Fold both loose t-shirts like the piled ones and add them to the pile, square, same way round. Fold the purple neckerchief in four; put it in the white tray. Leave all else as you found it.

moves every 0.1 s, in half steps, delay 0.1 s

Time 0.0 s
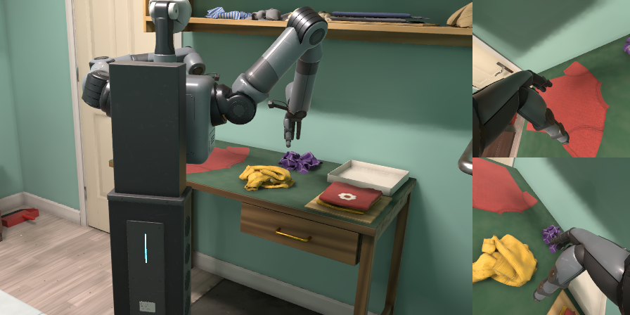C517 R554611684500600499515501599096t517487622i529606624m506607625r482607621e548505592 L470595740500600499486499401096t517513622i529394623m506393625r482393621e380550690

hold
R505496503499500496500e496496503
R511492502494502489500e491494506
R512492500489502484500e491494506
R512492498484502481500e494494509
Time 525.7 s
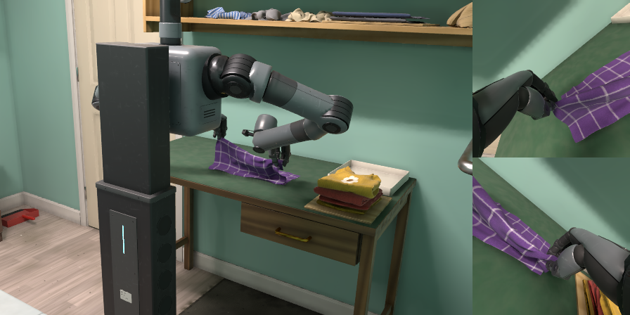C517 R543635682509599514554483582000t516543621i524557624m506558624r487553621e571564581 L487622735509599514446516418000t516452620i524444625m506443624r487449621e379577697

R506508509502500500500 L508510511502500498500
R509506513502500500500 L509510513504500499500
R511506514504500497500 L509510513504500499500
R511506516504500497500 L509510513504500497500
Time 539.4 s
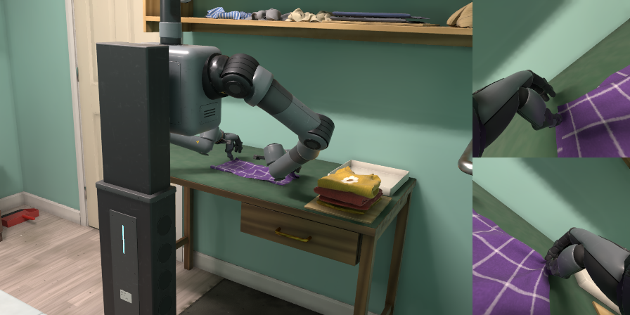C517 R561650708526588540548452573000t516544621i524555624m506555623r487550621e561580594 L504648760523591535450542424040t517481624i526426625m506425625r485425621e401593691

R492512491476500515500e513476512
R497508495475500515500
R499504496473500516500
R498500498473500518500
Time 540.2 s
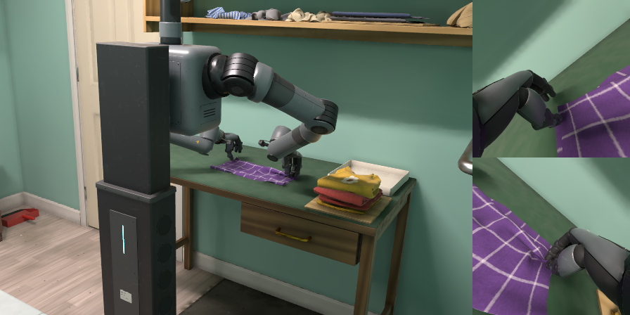C517 R558653705503600505555494584000t516544621i524555624m506555624r487550621e566570602 L504648760523591535450542424040t517481624i526426625m506425625r485425621e401593691

hold
R500500500t504523488
hold
Rt504523489
R500500500495500503500t503516493i499488495m500495498r500502500
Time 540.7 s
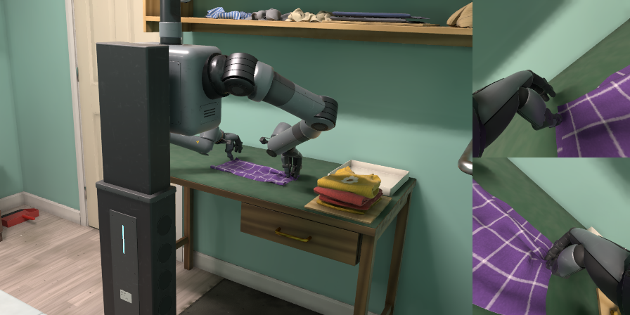C517 R558653705500600500555500584000t516544621i524555624m506555624r487550621e566568604 L504648760523591535450542424040t517481624i526426625m506425625r485425621e401593691

R500500500489500506500t501502499i500497498m500500499r500505500
R500498500489500508500t501490502i500505500m500506501r499510500e504480518
R500498500489500508500i500503500m500504501r499506500
R500498500487500509500t501485502i501508500m500507501r499508500
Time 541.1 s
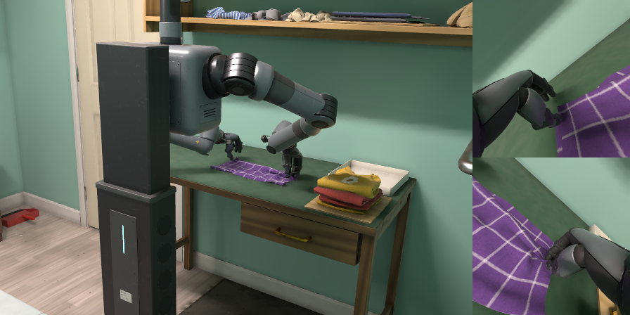C517 R558653705496600494555507583000t516542622i524557624m506556624r487555621e566566606 L504648760523591535450542424040t517481624i526426625m506425625r485425621e401593691

R498498500487500509500t500494501i500503500m500503500r500503500
R500498502489500506500t500494500i500505500m500505500r499506500
R500498500489500506500t500498500
R500498500
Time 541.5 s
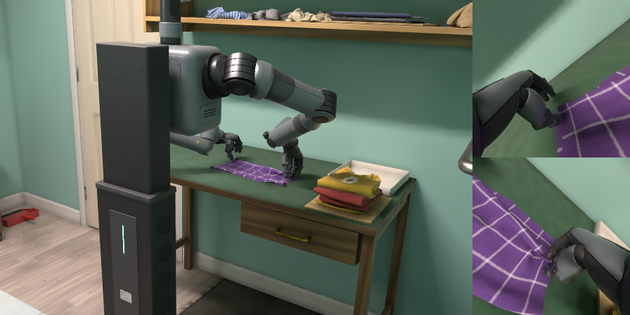C517 R558653705491598486554517582016t517530624i525562624m506563624r486562621e566563610 L504648760523591535450542424040t517481624i526426625m506425625r485425621e401593691

hold
hold
hold
R500502500
R500506500
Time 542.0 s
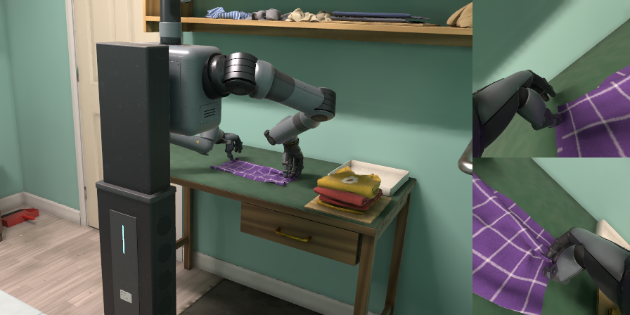C517 R558653705489598483554521582019t517529624i525565624m506565625r486566621e566562611 L504648760523591535450542424040t517481624i526426625m506425625r485425621e401593691

hold
hold
hold
R503500504
R505500507
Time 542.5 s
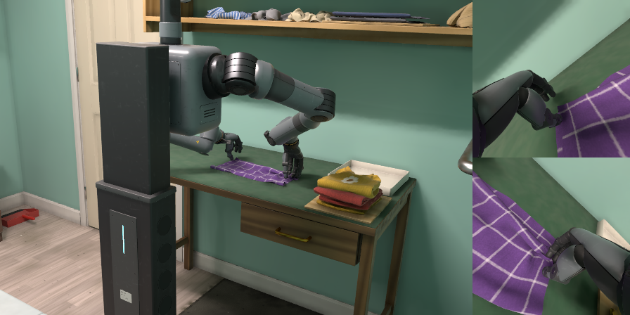C517 R558654705489598483554521582019t517529624i525565624m506565625r486566621e566563611 L504648760523591535450542424040t517481624i526426625m506425625r485425621e401593691

R506500509
R506500509
R506500511
R506500509
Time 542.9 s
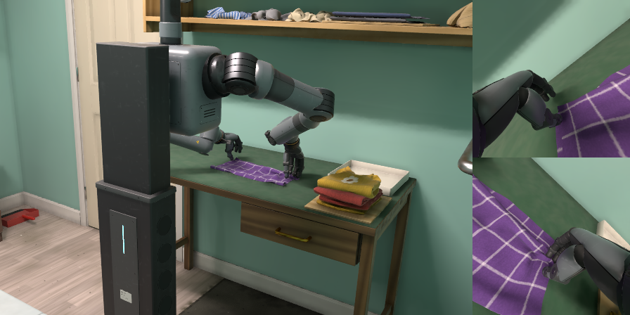C517 R559654706489598483554521582019t517529624i525565624m506565625r486566621e565563612 L504648760523591535450542424040t517481624i526426625m506425625r485425621e401593691

R503500505
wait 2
Ri500501501
hold
R501500504
